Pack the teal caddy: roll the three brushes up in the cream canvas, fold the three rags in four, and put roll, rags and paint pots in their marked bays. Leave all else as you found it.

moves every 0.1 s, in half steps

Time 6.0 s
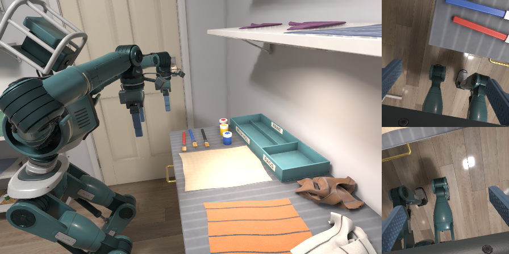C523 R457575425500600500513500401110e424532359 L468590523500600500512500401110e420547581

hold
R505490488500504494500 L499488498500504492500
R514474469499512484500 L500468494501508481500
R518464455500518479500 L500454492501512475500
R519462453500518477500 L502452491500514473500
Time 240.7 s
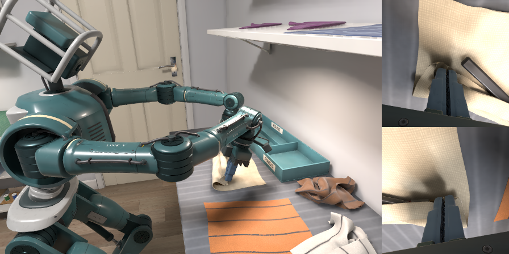C523 R522622416469595496513500401002e487568365 L526623461482598498513500401002e471567502

hold
hold
hold
R500488500499500498500 L498492501
R498474501499500496500 L497474503
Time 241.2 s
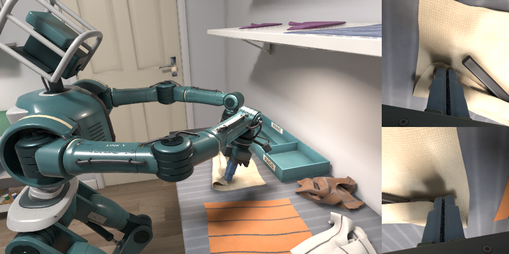C523 R522621416469595496513500401002e487568364 L526622461482598498513500401002e471567502

R496468499501500496500 L495462504
R493470498501500496500 L492458502499500498500
R487474498502500491500 L484464501501500496500
R480478497501500489500 L473472500500500494500
R478480496501500489500 L468474499500500494500
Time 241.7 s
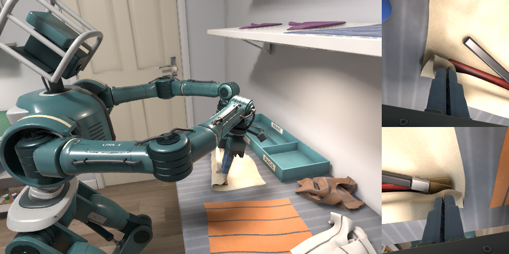C523 R519614415477597496513500401002e486564359 L522613461486599498513500401002e470563509

R476480497503500489500 L469476501500500494500
R477480499503500489500 L469476501500500494500e489482533
R476482497501500489500 L466476499502500493500e486478531
R472492496502500487500 L464486498501500489500
R467500495503500482500 L462498497500500487500
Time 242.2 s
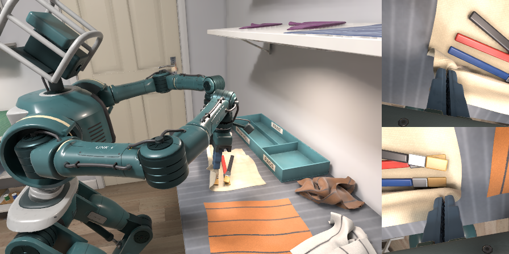C523 R513609415488599498513500401002e483562350 L513607461494600499513500401002e466559518

R463502494503500480500e484488459 L460500497502500487500
R463502494503502480500e486490467 L460502497502500485500
R463504494503500482500 L458502498502500485500
R463506496503500482500 L460504497502500487500
R467514495501500481500 L463512496502500485500
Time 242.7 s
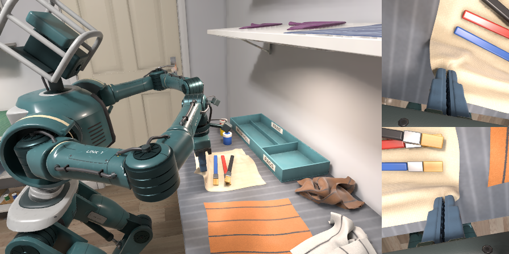C523 R503610414505600501513500401002e479561340 L503608460507600501513500401002e462558527

R471520494501500481500 L468522497503500482500
R472524496503500482500 L468528497503500480500
R472524496503500482500 L470530496503500480500
R471524494501500481500 L470528496503500482500
R474524495501500481500 L470528498503500482500
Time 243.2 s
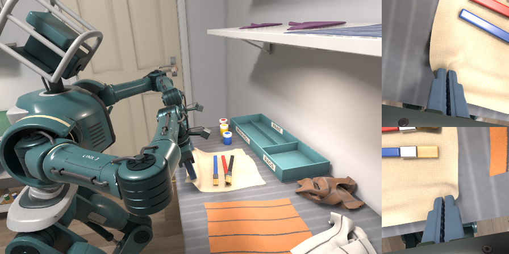C523 R495615412524597503513500401002e477563335 L494614460524597503513500401002e459560531

R479526498503500482500 L474530497503500482500
R485528498504500484500 L480530497501500483500e500508500
R489528497502500485500 L485530498502500485500
R489528497500500485500 L485526500502500487500
R493518498 L490518501502500491500
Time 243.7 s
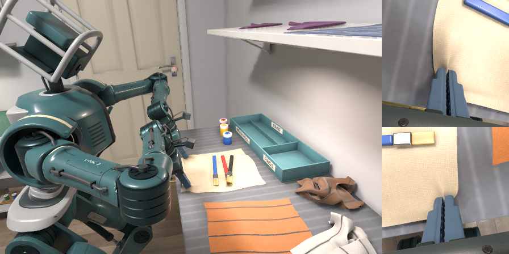C523 R490624412540591505513500401002e476568334 L488623459541591505513500401002e459563532

R496508499 L494508500
R498504499500500500500
hold
hold
hold
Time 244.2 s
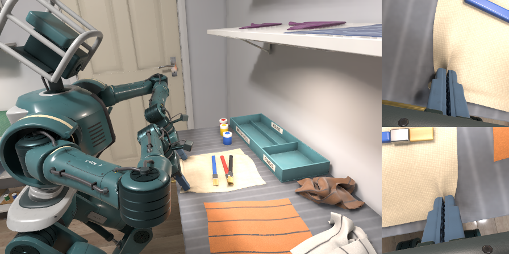C523 R490625412541591506514500401002e476569334 L487624459542591505513500401002e459564531

R501500498500502500510 L499502504501500502510
R501502496 L498502507
R502502493 L498504507
R500502494500498500506 L497504505500500500506
R501502496 L497502505
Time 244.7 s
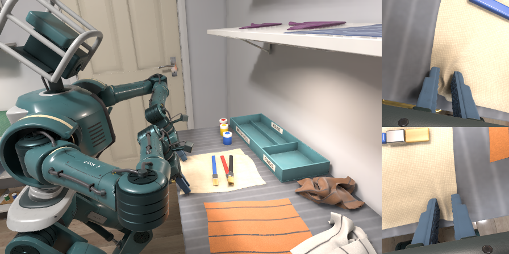C523 R490625410541591505513500401018e475569333 L486625460542591505513500401017e459564533

R501504496500500500506 L498502507500500500506
R501502496 L498504507
R500502494500500500505 L498502507500500500505
R502502493 L498502507
R500502494500500500506e497490497 L498504507500500500506
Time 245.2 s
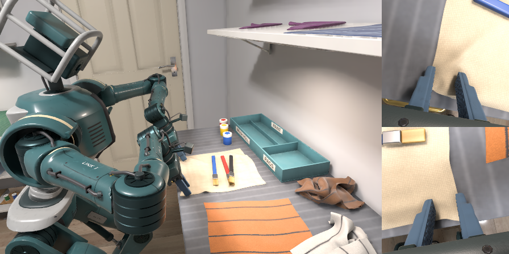C523 R490625409542591506513500401033e474569331 L486625462542591505513500401032e457565534

R500502494e497492497 L498502507
R502502493 L498502507
R501502496
R501498498 L501498502
R499480498 L501480502
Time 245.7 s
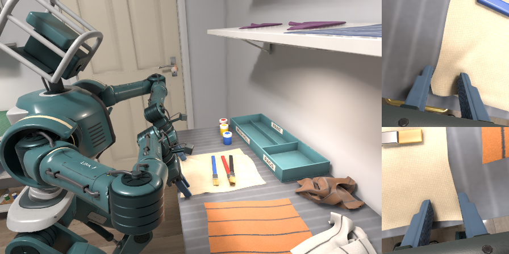C523 R490625408541591506513500401034e474568330 L486624463542591505513500401034e456565535

R499458498 L501460502502500499503
R499448498 L501452502e498468501
R501452498 L500454500500500500500e496468501
R501470498 L500472500
hold
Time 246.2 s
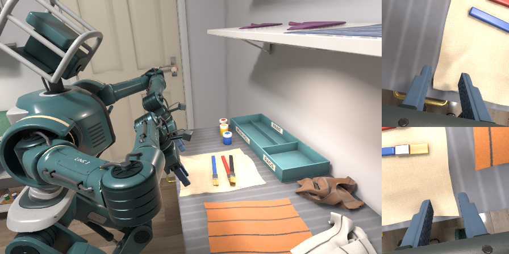C523 R490614407542591506513500401034e473562329 L485614463542591506513500401037e456558536

hold
hold
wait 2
R512500507497488503500 L514496504503516503500
R525498514493474506500 L527490507508530506500
R531498514492470507500 L533488507510534505500
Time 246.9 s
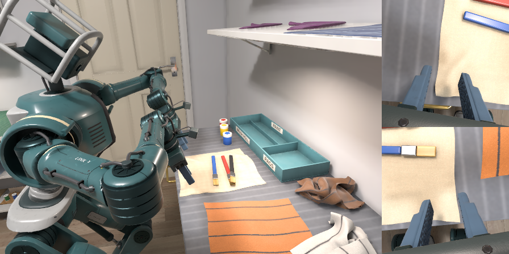C523 R494614409538592507525497403034e473562330 L489613464540592503498504400037e454558537

R531498514492470507500 L533488507510536505500
R529498514492470509500 L533488507511536507500
R529498514494470508500 L531488507511536507500
R529498512493472506500 L533488505510536505500
R529500512492472507500 L533490507510536505500
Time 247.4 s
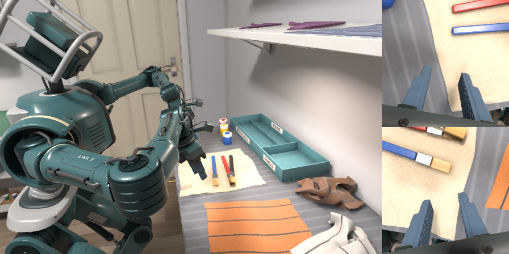C523 R502614413528595510551493414034e475561332 L498610466534594499464512407037e453556538

R529500512492470507500e510488518 L532490509510536505500
R529498512493470506500e510490518 L531488507511536507497e503488495
R529496512494470508500 L531488507511536507497
R529500512492470509500 L531490507510536505500
R531500512492470507500 L531490507510536505500
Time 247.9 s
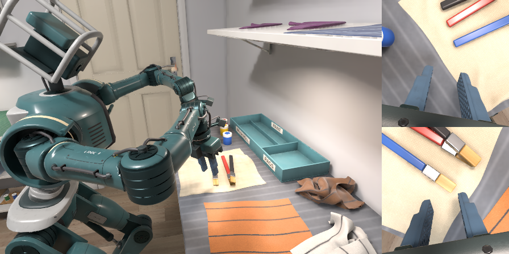C523 R510614416518598509574493433034e478560338 L507607468527596498434517427034e455554536

R531498512493470506500 L531488507510536505500
R529498512493472506500 L531488507511536507500
R529500512492472507500 L532490509511536507500
R529498512492470507500 L532490509510536505500
R530498510492470507500 L532490509510536505500
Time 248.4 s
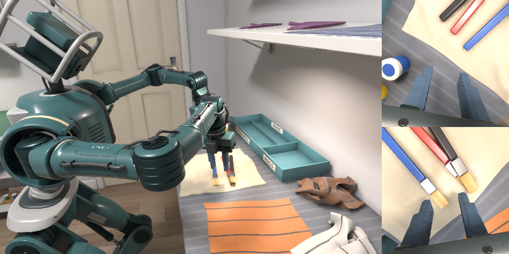C523 R518613419508600506590495457034e482560347 L516604470520598499412517455034e458554532

R530498510493470506500 L532488509510534505500
R528500510494470508500 L531488507510534505500
R528500510492470507500 L532488509511536507500
R528498510492472507500 L530490510510534505500e515488473
R519498507495484504500 L518494505505520503500
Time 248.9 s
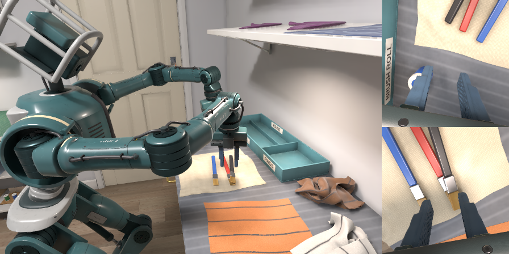C523 R526613422500600500599500483034e485560358 L524600473514599502402514486034e462552525

hold
L500500500500502500500
hold
hold
R502508499500498500500 L497510484501502504500
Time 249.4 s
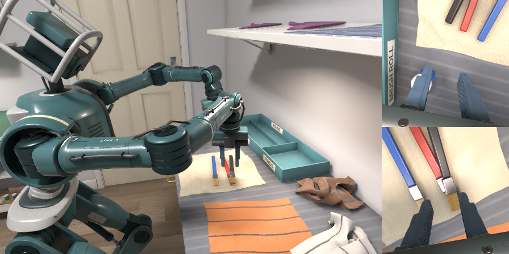C523 R526613422500600500599500483034e486560359 L524600473514599501402514488034e462552524

R504518501500496500500 L493520471501506510497
R507522502500496500500 L492524465500510513500
R507522502500496500500 L492524465498510513500
R507520502500494500500 L493524462498510513500
R507520502 L494522466499508511500
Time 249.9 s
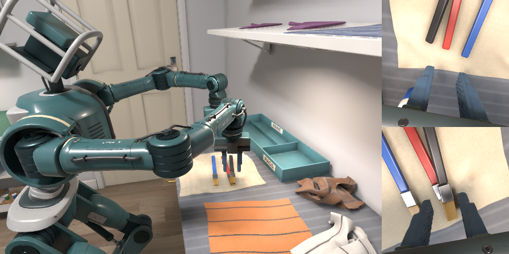C523 R528618422500600499599500488034e486563360 L522607462502600500400502497031e466555516

R502518501 L496512480500506506500
R500516500e500502500
R500514500e500502500
R500514500e500504500
hold
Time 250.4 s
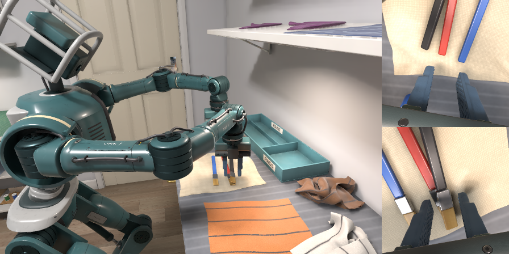C523 R528623422500600499599500488034e486564360 L522608461500600500400500499031e468556514

hold
R500500500502498499496
hold
R500500500500500500496
R500500500500500500496
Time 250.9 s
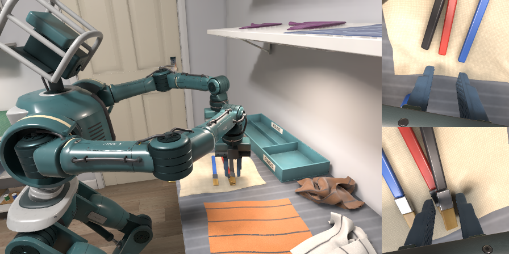C523 R528623422500600500599500489026e486564360 L522608461500600500400500498031e468556514

R500500500500500500496
R500500500500500500496
R500500500500500500496
R500500500500500500496
R500500500500500500496
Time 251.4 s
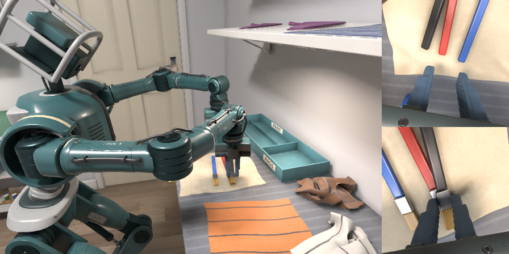C523 R528623422500600500599500489019e486564360 L522608461500600500400500498031e468556514

R500500500500500500496
R500500500500500500496
R500500500500500500496
hold
R500500500500500500497
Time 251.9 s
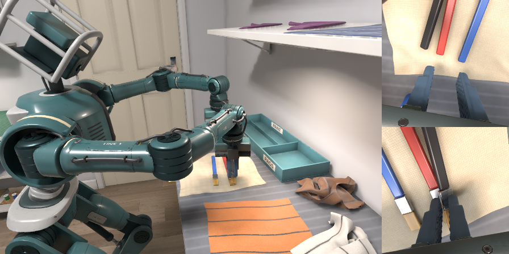C523 R528623422500600500599500489006e486564360 L522608461500600500400500498031e468556514

hold
R500500500500500500497
hold
hold
hold
hold
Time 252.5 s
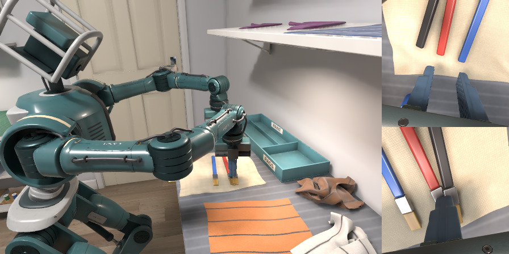C523 R528623422500600500599500489000e486564360 L522608461500600500400500498031e468556514

R498492501500500500509
R496484501500500500514
R496480499
R494482500500500500510
R482490501500498500500
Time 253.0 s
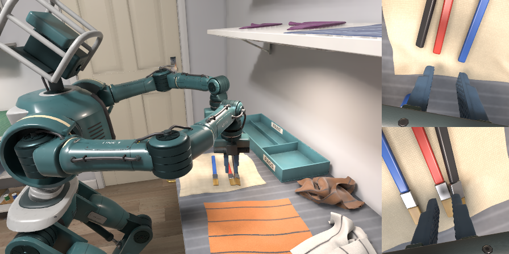C523 R527619423500600500599500489020e486563359 L522608461500600500400500498031e468556514

R466500506500496500506
R460504506500496500500
R461504508500494500506
R461502508500494500500
R462504507498494501500e498494494
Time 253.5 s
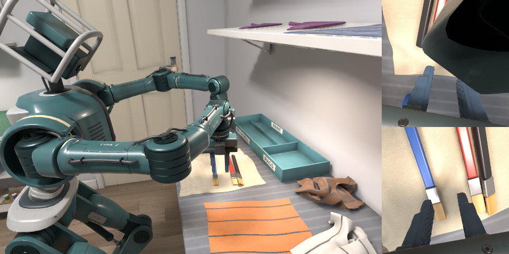C523 R517619424501600500600499494032e485563356 L522608461500600500400500498031e468556514

R476510503
R492514502
R500518500
R500518500
R500518500
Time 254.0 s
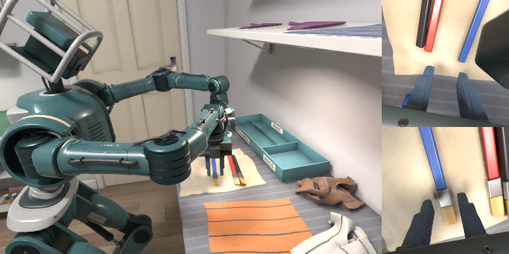C523 R514623425501600499600499495032e485564356 L522608461500600500400500498031e468556514

R500518500
hold
hold
R500500500500500500496
hold
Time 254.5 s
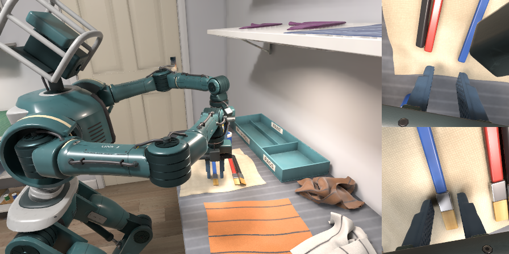C523 R514625425500600499600499495029e485565356 L522608461500600500400500498031e468556514

R500500500500500500496
hold
R500500500500500500496
hold
R500500500500500500496
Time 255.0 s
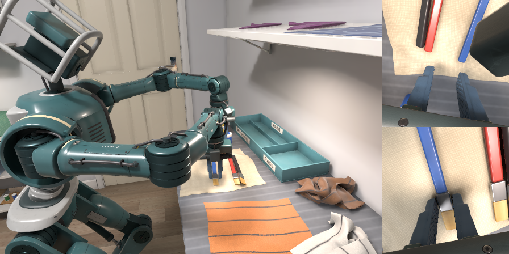C523 R514625425500600499600499495021e485565356 L522608461500600500400500498031e468556514

hold
R500500500500500500496
hold
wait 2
R501484498
R501468498
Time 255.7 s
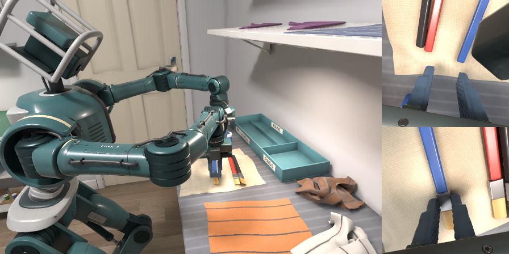C523 R514623424500600499600500495017e485565356 L522608461500600500400500498031e468556514

R499460498
R500462494 L499500498500500500496
R507474469500494500500 L502504493
R515486444500486500500 L505510488500498500497
R517494432500484500500e483494451 L506512486
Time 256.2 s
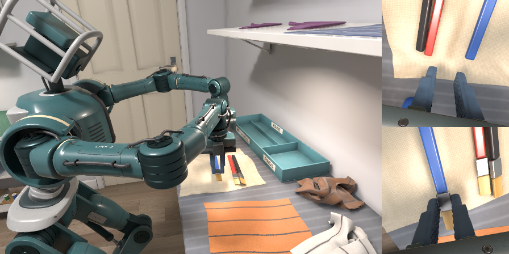C523 R516616416500600500600500502017e483561350 L523609459500600500400500498024e468557513

R519494432500486500500e481494451 L504512486
R520492434500486500500e480494454 L504512486
R517494437500486500500 L506512484500498500500
R510496462500490500500 L506522477
L505532469500500500497
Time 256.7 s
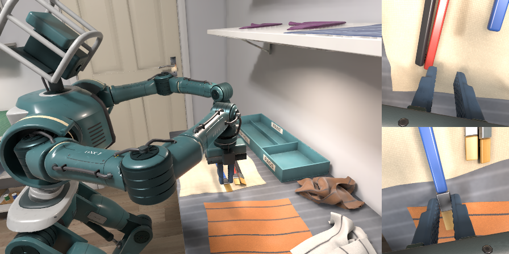C523 R520614402500600500599500513017e478560339 L524613455500600500400500497024e470559508

R500500500 L507536467
L507534469
L503522482
L501506496e501494496
L500500500
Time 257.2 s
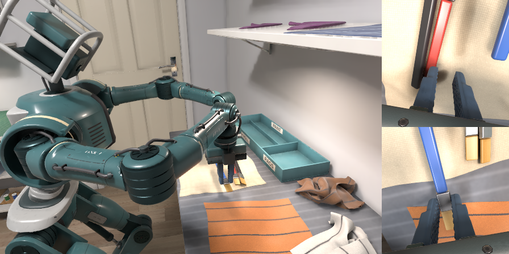C523 R520614402500600500599500513017e479560339 L525620449500600500400500497021e471562502

hold
hold
hold
R505500490500500500508 L509500487500500500509
R510500478 L519502473500500500518
R512500471 L522502468500502500500
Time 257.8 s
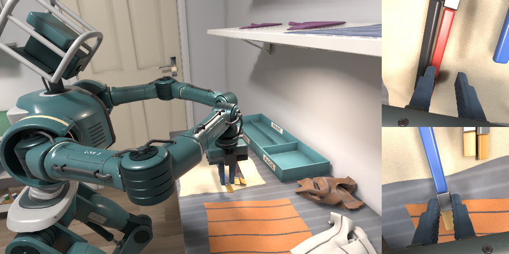C523 R521614400500600500599500513018e478561338 L527620446500600500400500497032e472562498

R511500474 L521502471500502500516
R512500476 L521502471500502500500
R510500476 L521504471
R506500486 L513508481
L504512493
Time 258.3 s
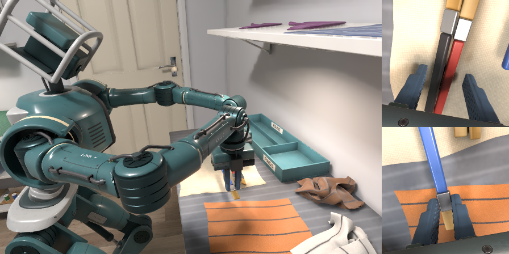C523 R523614393500600500599500513018e476561335 L532621438499600500400499498048e473564485

L500514500
R500500500 L500516500
L500516500
L500514500
L500508500
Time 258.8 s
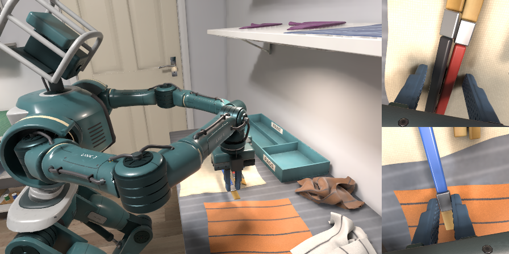C523 R523614393500600500599500513018e476561335 L532625438500600500400500498048e473566485

hold
hold
L500500500500502500497
hold
L500500500500500500497
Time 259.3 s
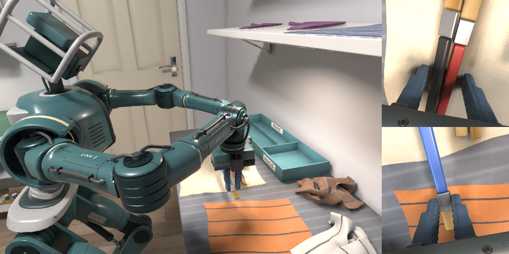C523 R523614393500600500599500513018e476561335 L532625438500600500400500499045e473567485

hold
L500500500500500500497
hold
L500500500500500500497
hold
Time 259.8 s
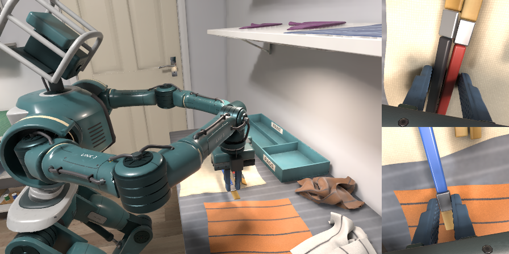C523 R523614393500600500599500513018e476561335 L532625438500600500400500499036e473567485

L500500500500500500497
hold
L500500500500500500497
hold
hold
hold
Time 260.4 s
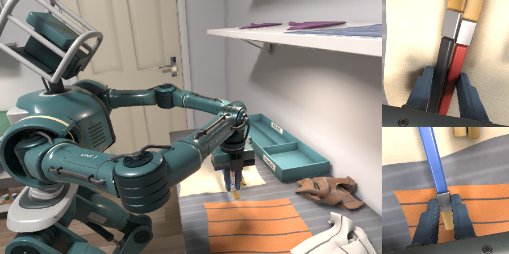C523 R523614393500600500599500513018e476561335 L532625438500600500400500499031e473567485

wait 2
L500496500
L499494502
L497492503
L497492503
L493496504500496500500
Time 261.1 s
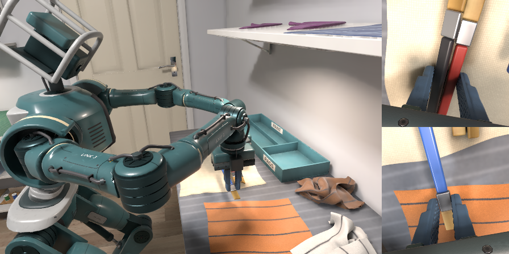C523 R523614393500600500599500513018e476561335 L532624439500600500400500499031e473566486

L488498508500494500500
L484500511500492500500
L484500509500492500500
L486500508500492500500
L486498508500492500500
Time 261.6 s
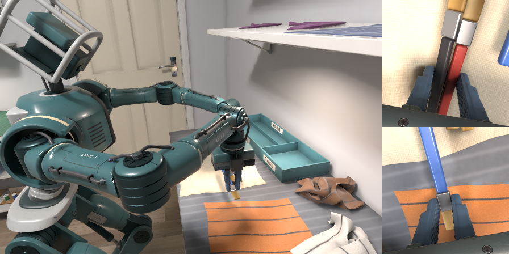C523 R523614393500600500599500513018e476561335 L528624441500600500400500492031e473565493

L486500508500494500500
L488500508500494500500e496488520
L492502507e498492513
L497504503
L500508500
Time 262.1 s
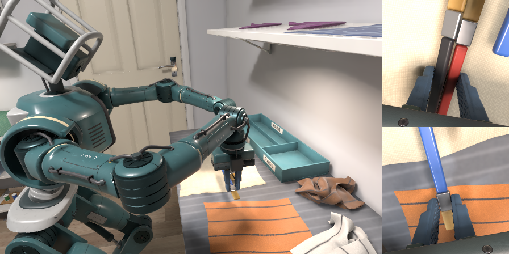C523 R523615393500600500599500513018e476561335 L525624443500600500401500487031e472564497

L499508498500500500511
hold
hold
hold
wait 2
L501498502
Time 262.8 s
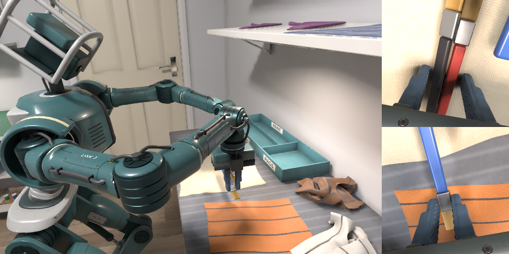C523 R523614393500600500599500513018e476561335 L525625443500600500401500487042e472565497

L501486502
L501472502
L499466502
L499470504
L501482502
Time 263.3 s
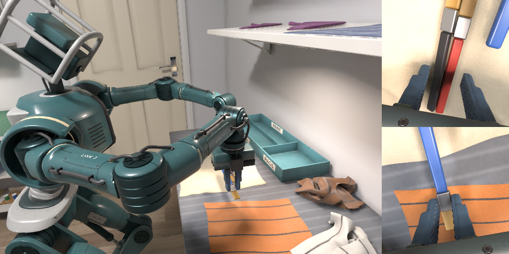C523 R523614393500600500599500513018e476561335 L525619444500600500401500488042e472562498

L500494500
hold
hold
L507488529499500498497
L514478561501500496496
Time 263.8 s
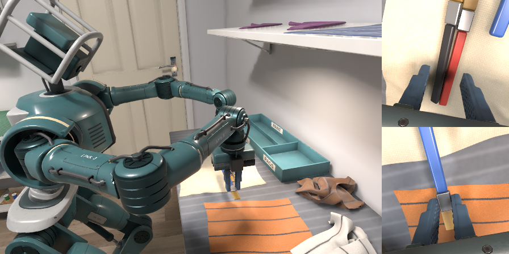C523 R523615393500600500599500513018e476561335 L526616448501600500401501487038e472561500

L518472574500500494500
L517474572502500493497e486480550
L517474572502500493500e488476543
R499500504 L517476566501500496500e486484537
R503504532 L513484544e492494521
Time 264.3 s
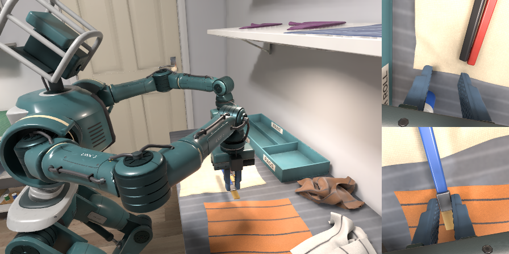C523 R523615394500600500599500513018e476561335 L531609467507600501401507487035e468556513

R510504562 L509494522e498500507
R511506574 L508500512
R510506576 L507502508
R510506576 L507502508
R509506574 L509500508
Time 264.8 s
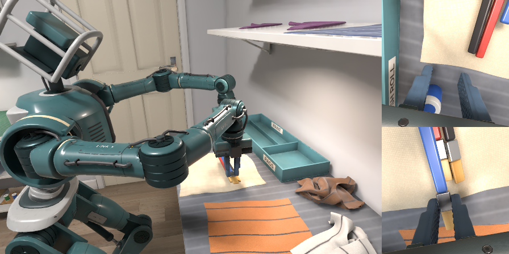C523 R526616415500600499599500513018e484562351 L533609470506600501401507488035e468557514

R509506574e519500570 L509500510
R510504570e514494567 L507500508
R507502544
hold
L500498500
